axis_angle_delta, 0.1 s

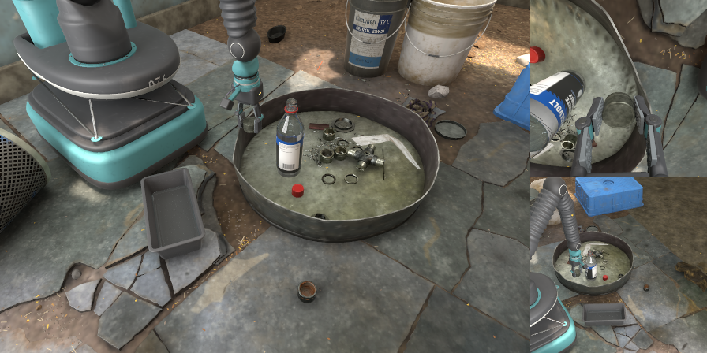R 436 182 156, 1 0 -100, -98 -20 -1, 41. Camera 978 -362 725, -47 52 -72, 76 65 -2

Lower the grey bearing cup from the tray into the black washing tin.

position: 0.1 -5.6 0.7; rotation: -0.43 0.41 -0.80 1.1; gripper: 2.9
